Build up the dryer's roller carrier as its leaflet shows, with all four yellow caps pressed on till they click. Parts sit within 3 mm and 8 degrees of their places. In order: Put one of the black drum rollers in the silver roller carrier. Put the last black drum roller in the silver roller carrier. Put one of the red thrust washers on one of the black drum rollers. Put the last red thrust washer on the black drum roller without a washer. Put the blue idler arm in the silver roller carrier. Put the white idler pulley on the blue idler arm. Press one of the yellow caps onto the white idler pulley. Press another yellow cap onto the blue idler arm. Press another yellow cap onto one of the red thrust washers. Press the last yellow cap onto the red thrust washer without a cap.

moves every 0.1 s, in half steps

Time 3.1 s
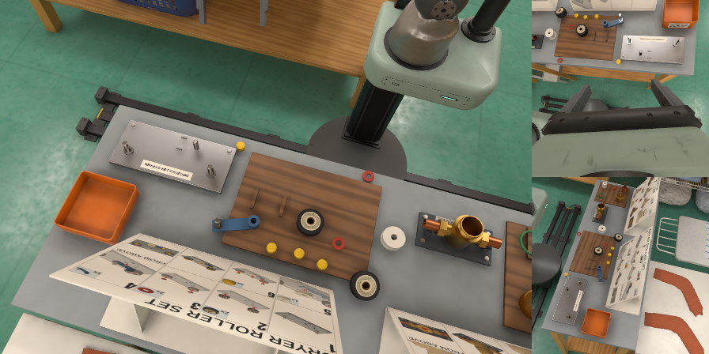C564 R488652405501581441401507508110e570567441

hold
R505500491
R515500476
R526500453502500501500
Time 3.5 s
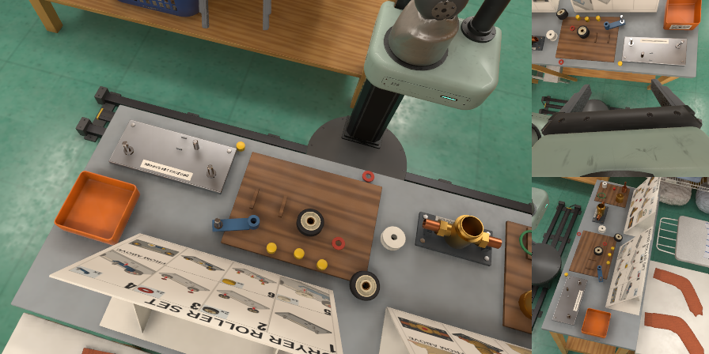C564 R490652402501581441401507508110e571566440

R538500434503500502500
R547500419504500500500
R551500412504500500500
R551500409503502502500
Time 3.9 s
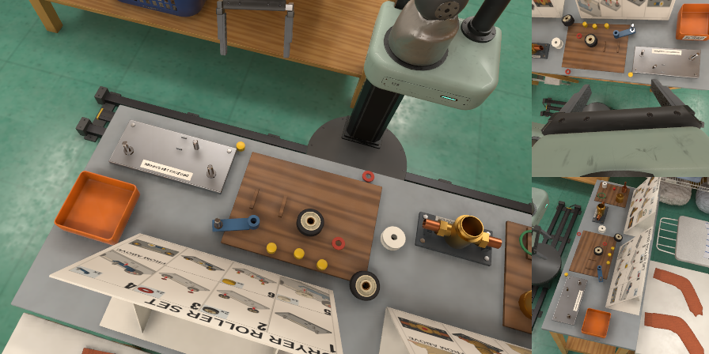C564 R501653383500583444401506508110e579564436

R551500409505502503500
R553500410506500501500
R553502410506500501500
R554500409505500503500
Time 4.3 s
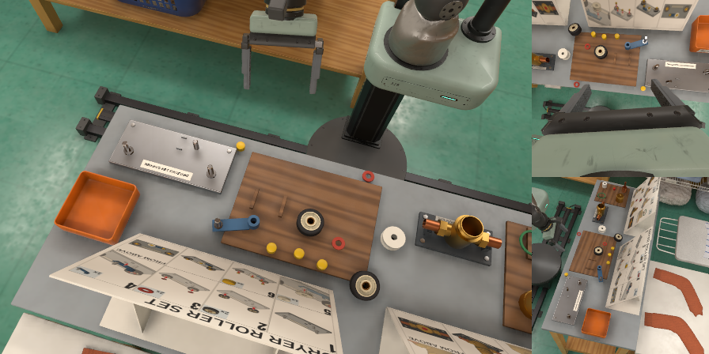C564 R513653363499585448401504509110e585563432

R554500409505500503500
R553500410506500501500
R551500409506500501500
R552500407506502501500
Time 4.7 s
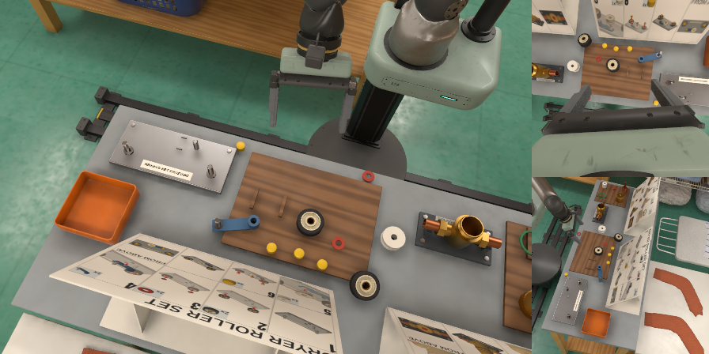C564 R525653343497588452401502510110e586563428

R553500410506502501464
R553500410505500503500
R551502409505500503500
R552502407506502501500
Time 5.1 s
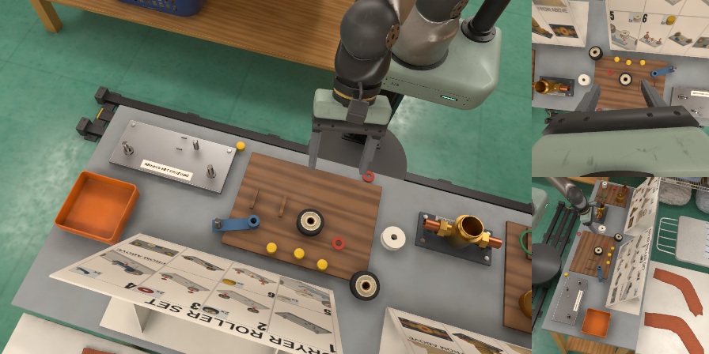C564 R536653323495590456401500511074e583564421

R552500407506502501500
R553502410506500501500e480518445
R551508412506500501500e480522441
R547526416505502503500e490526433
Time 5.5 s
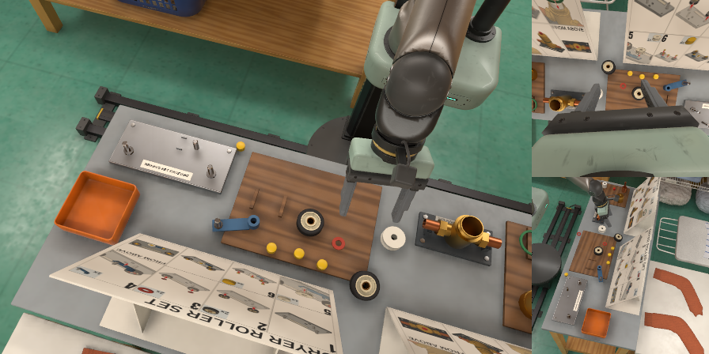C564 R548655303494592461401498511074e579569408

R546550425505500503500e504530425
R537572440504500500500e516532423
R524588456504500500500e523532425
R516598470503500502500e524534430
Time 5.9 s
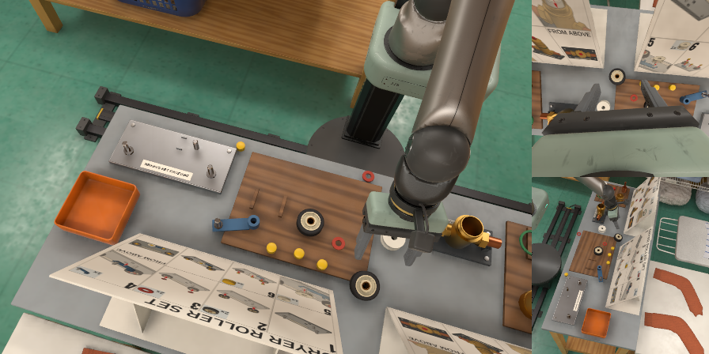C564 R555672291493594465401496511074e582576391

R511604481503502502500e526536434
R506600490503502502500e524536442
R503588495503500502500e520534449
R501568498e517528461
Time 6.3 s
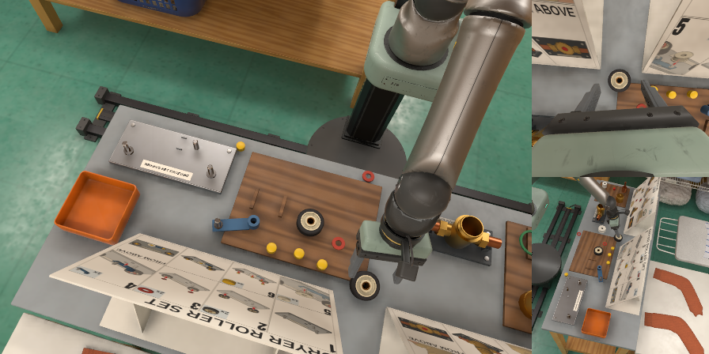C564 R557693288491594468401495512074e587584377

R500546500e516520474
R500524500
hold
R500500500
hold
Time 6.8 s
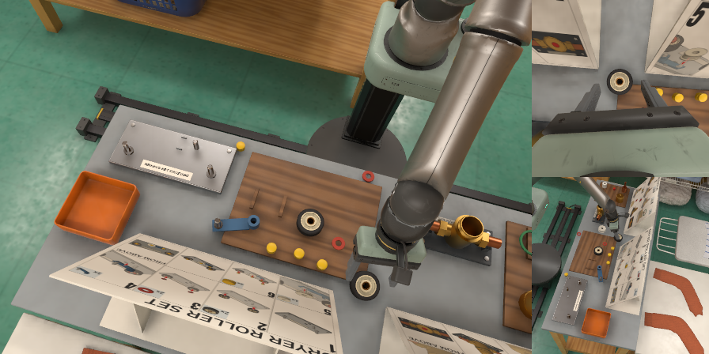C564 R557697288491594468401495511074e589587374

hold
R498506496
R499514490
R499528490e511520478
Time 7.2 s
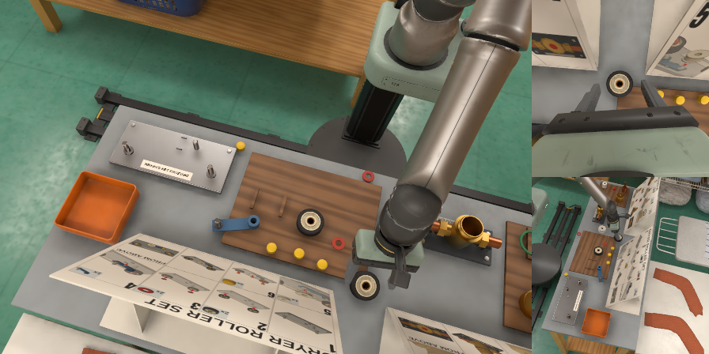C564 R556699287491594468401495512074e588588373

R500542496502500501500e511524474
R499542497
R498532499
R500518500
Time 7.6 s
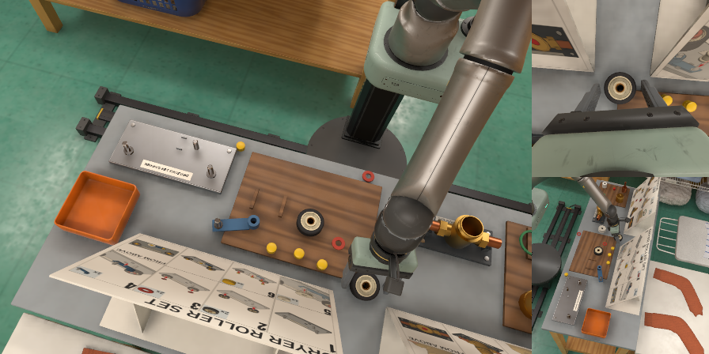C564 R556707286491595469401494512074e589592368

hold
R500502500
hold
R500500500500500500470
hold
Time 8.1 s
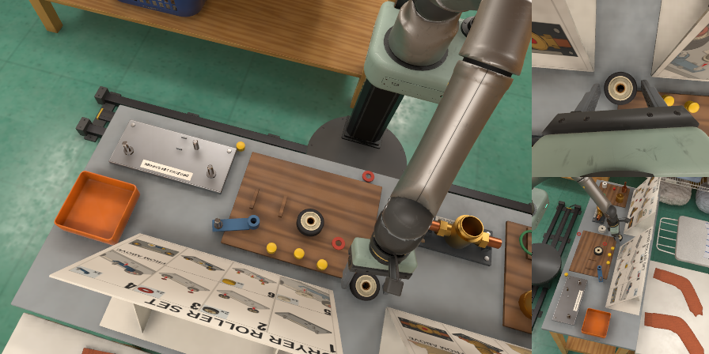C564 R556708287491595469401494512074e589593368

hold
hold
hold
R500488500500502500500
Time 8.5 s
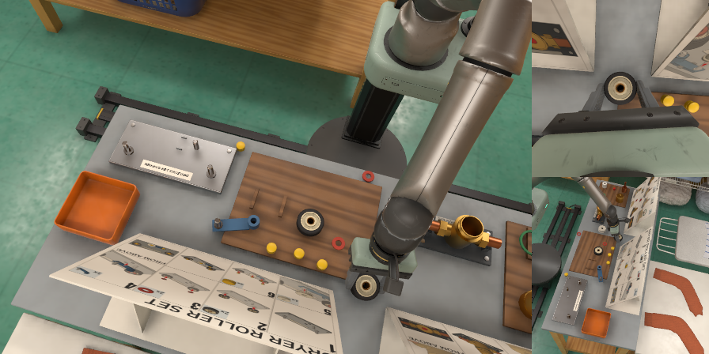C564 R556708287491595469401494512056e589593368

R497472501
R489450507498504499500
R474430515497508501500
R454432528496512500500
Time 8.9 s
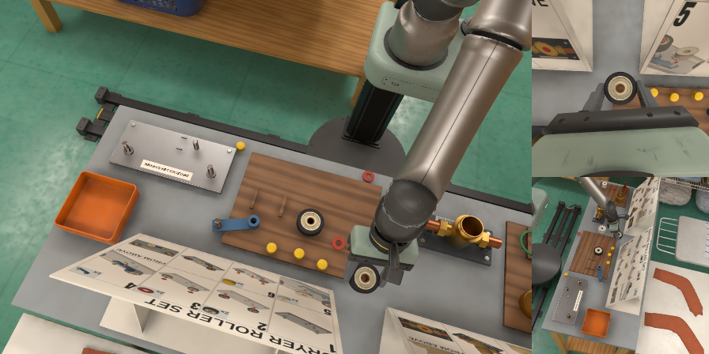C564 R552695289489594467402494516056e591588373

R432452543496514500500
R414474553496516500500
R410488555496518500500
R407498556496518500500
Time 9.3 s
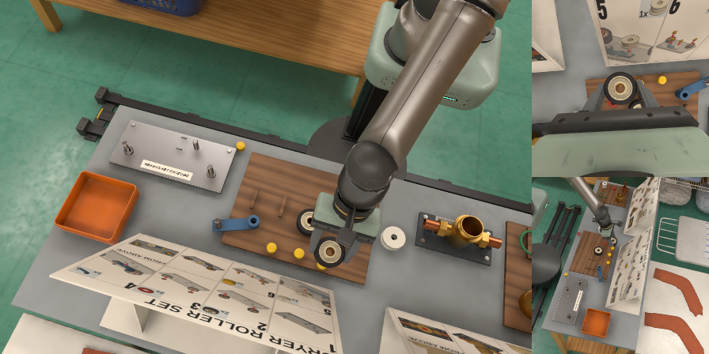C564 R534690300485593466404496529056e585582380

R406500558495520501500e456492527
R408500559495522501500
R409500557495522501500
R407498556493522503500
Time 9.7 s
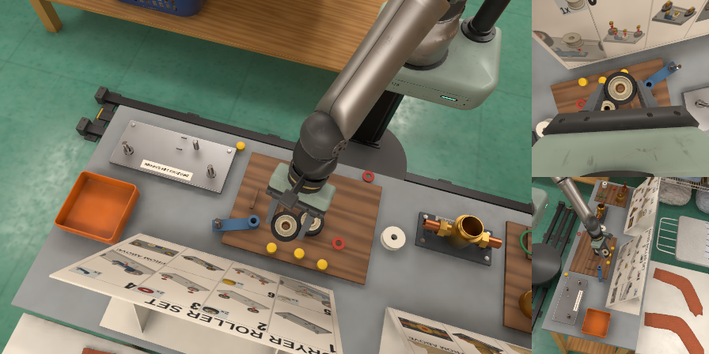C564 R513691313479591465411496545056e575581385

R406498558493522503500
R408498559493522503500
R406500558493524503500
R406500558493524503500
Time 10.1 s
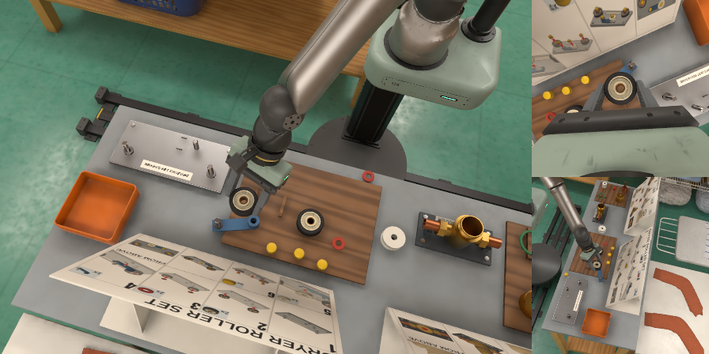C564 R492690326471589465420498560056e567582390

R406498558495522504500
R408498559496520502500e456512522
R409498557493520503500
R408500559495520504500
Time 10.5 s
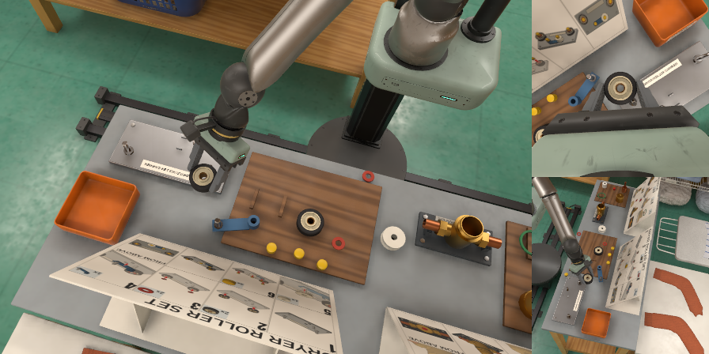C564 R471690339463587466431499572056e557585394

R409498557495520504500
R409498557495518504500
R407500560496516502500
R412500556498514503500
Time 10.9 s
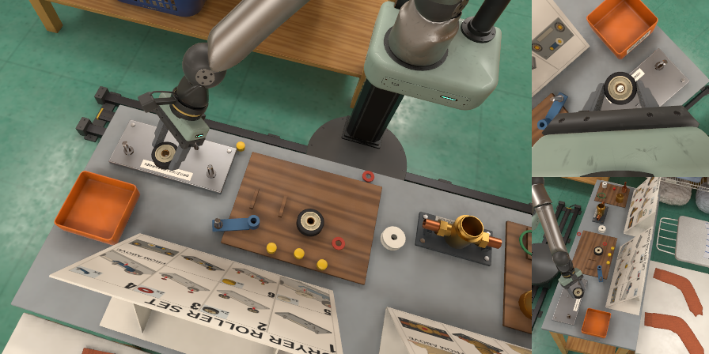C564 R451690351457585469441500581056e548590397

R420500550498512503500
R441502539498508503500
R461504525499504502500
R481502512
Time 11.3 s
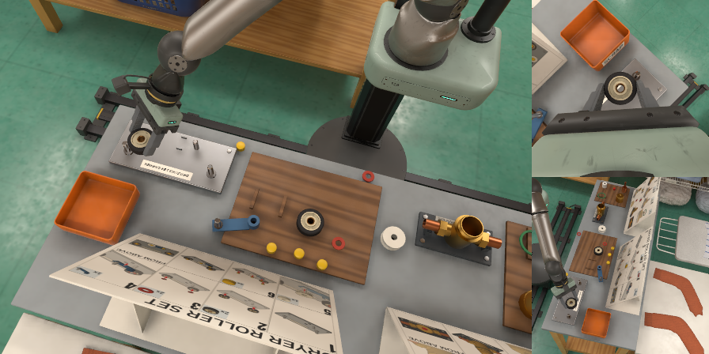C564 R439691359454584471445500584056e540595399

R492500505
hold
hold
R500500500
R488500504
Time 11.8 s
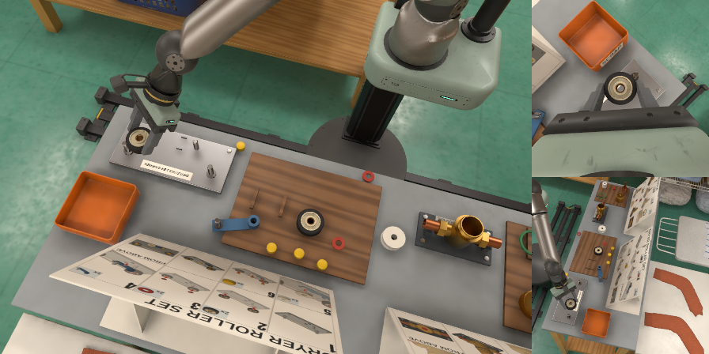C564 R438691359454584471445499584056e540595400

R471502508
R458506512
R454512514
R463518510
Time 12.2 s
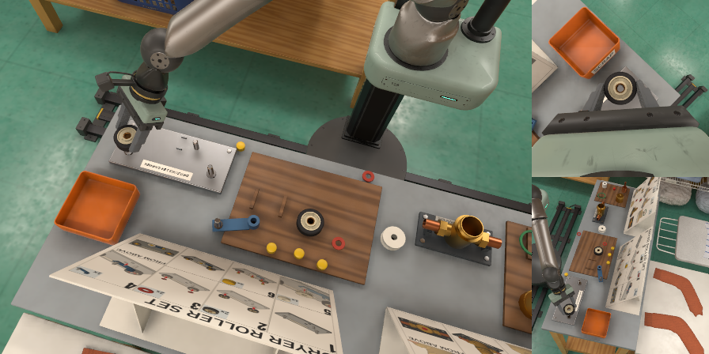C564 R430692361455584471445499584056e535601400

R478524505
R491524504500502500500
R497522501
R501526498
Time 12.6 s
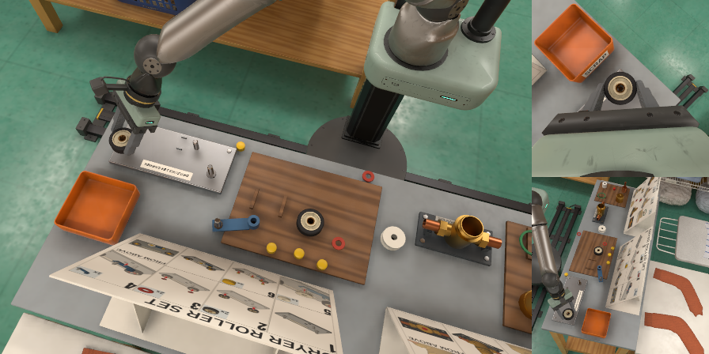C564 R427697362455584471446500584056e531606400

R500532500e487512511
R500534500e487512511
R500528500e489512503
R501516498e496508500
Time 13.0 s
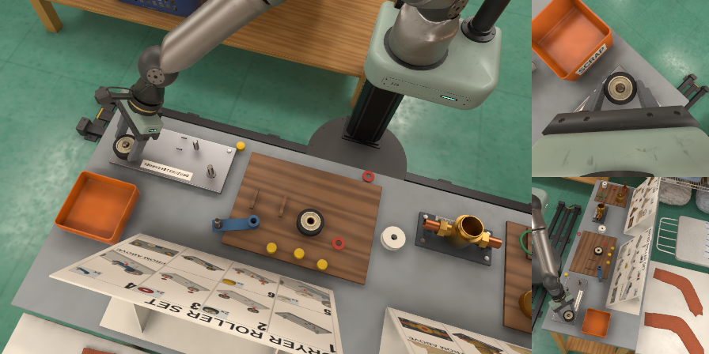C564 R427704362455584471446500584056e529608401

Re499502502
hold
hold
R500502500500500500514
